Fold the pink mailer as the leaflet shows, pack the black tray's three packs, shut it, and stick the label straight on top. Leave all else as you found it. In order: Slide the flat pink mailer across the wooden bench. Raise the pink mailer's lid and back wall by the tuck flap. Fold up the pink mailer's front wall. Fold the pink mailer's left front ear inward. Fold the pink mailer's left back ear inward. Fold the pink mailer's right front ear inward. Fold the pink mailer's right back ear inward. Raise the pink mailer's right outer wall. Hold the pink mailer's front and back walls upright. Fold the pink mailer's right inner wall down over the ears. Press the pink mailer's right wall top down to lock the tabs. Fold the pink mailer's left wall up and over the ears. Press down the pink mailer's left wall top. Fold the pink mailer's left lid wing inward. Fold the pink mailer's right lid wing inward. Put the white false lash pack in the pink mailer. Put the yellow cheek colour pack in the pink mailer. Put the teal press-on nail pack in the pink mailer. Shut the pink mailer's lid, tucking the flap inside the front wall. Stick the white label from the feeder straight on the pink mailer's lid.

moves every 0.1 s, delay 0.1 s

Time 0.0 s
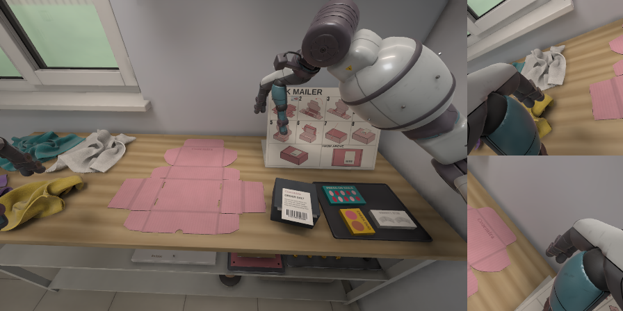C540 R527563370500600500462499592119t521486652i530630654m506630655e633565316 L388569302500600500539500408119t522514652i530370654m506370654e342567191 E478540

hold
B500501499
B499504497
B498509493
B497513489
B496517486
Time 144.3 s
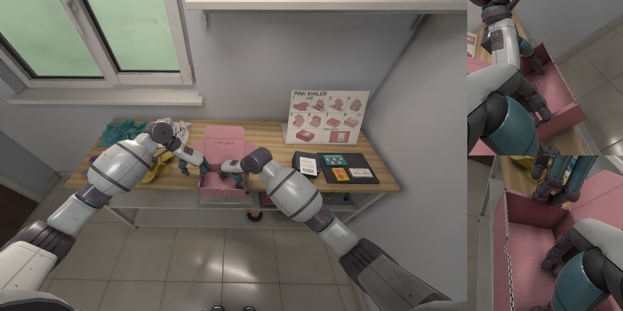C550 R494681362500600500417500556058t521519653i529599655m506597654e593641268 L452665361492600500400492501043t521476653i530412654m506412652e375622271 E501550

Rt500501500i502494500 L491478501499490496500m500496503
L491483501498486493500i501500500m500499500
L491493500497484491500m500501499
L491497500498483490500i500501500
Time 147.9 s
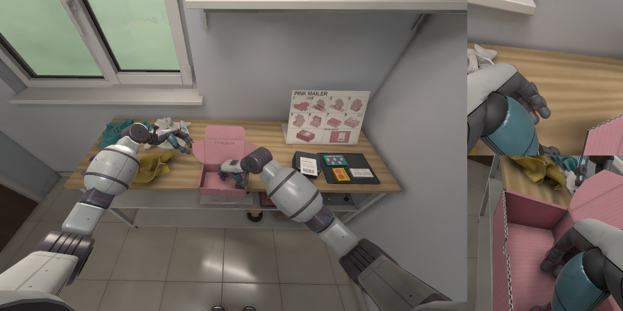C550 R495681362500600500417500556056t522519653i530596655m505597655e594641267 L439662399570569485497482402046t521475653i530409655m506408655e385630268 E501550

L500502501
hold
hold
hold
Ri501492499m501501500 L516497501501500500500
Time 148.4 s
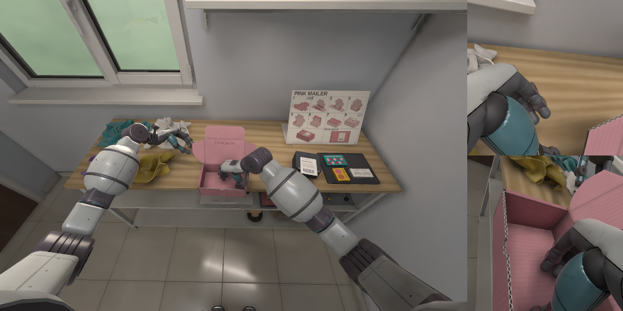C550 R495681362500600500417500556056t522519653i530596655m505597655e594641267 L439662399570569485497482402046t521475653i530409655m506408655e385630268 E501550

L528493499502500500500
L524488488505500500500
R503515496m501501501 L509484477507500500500
Rt499500500 L500485469509500499500
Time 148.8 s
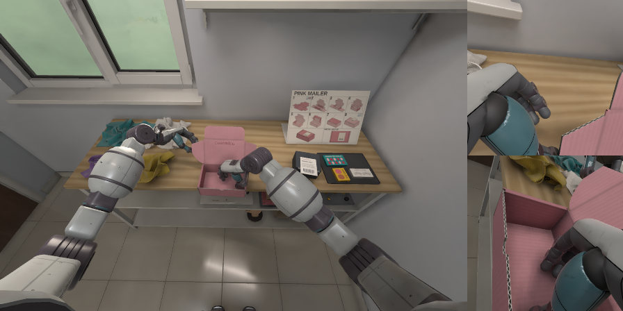C550 R494681362500600500417500556056t522520653i530596654m506597654e593641267 L447658396570570489497487401046t521475653i530409655m506408655e386632266 E501550

L498488467509500499500
Rm500501501 L500496466507500499500
L504502467505500499500
L512506470
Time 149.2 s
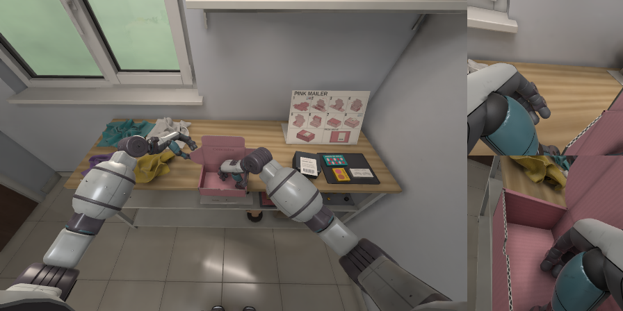C550 R495681362500600500417500556056t521519653i530596654m507596654e594641267 L447654382570571498498499400044t521473653i530409655m506408655e381635250 E501550

Ri500493500 L520506476t501503500
L527503490t501504500
Rm499502501 L530500501t501505500
L521499505
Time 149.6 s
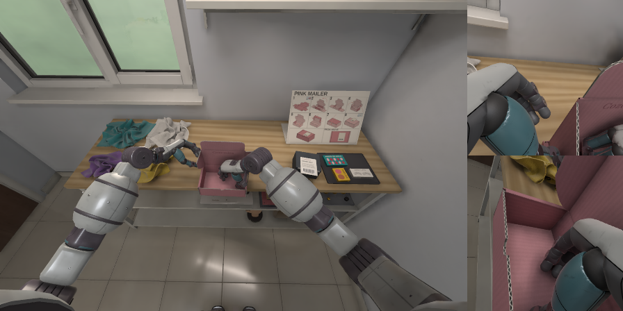C550 R495681362500600500417500556056t521519653i530596654m506596654e594641268 L456655375571571499498500400046t521475653i530409655m506408655e382638241 E501550

hold
Lt502501501
L500502501
Ri501494500
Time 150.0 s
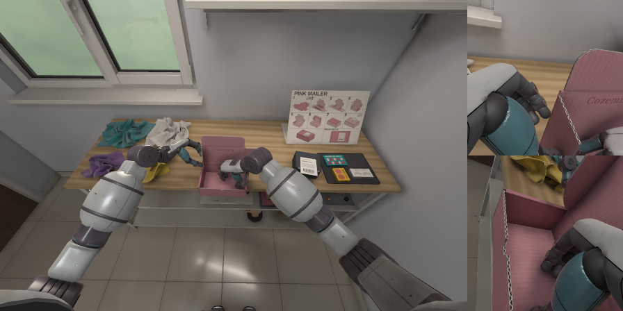C550 R495681362500600500417500556056t521520653i530595654m506596654e594641267 L459655375571571498498500400048t521477653i530409655m506408655e384639243 E501550

Lt501498500i500502500m500502500
L503501501t500494500i500505500m500505500
L505501500i500505500m500505500
L507501500t500494500i500505500m500505500
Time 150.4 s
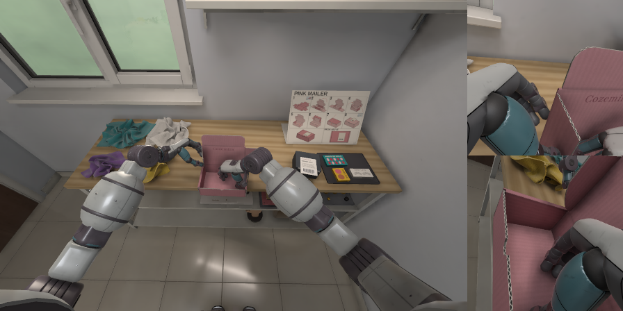C550 R495681362500600500417500556056t521520653i530596655m506596654e594641267 L460655375571571498497500400042t521474654i530412655m506412655e385639243 E501550

L507502500t500494500i500505500m500505500
L507501500t501494500i500505500m500505500
Ri501495500 L506501501t501494500i500501500m500505500
L505501501t501494500m500505500
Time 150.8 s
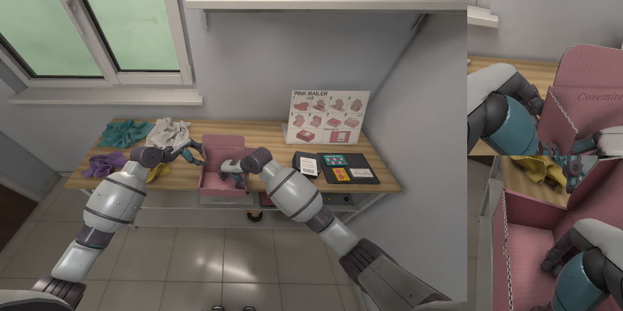C550 R495681362500600500417500556056t521520653i530596655m506596654e594641267 L462655375571571498498500400031t520469654i529417655m506417655e386640243 E501550

L504501501t501493500m500500499
Rm499503501 L504501501t501497499i500502499m500501499
L504502501t501492498i500506499m500504499
L504501502t502486496i500510498m500507498
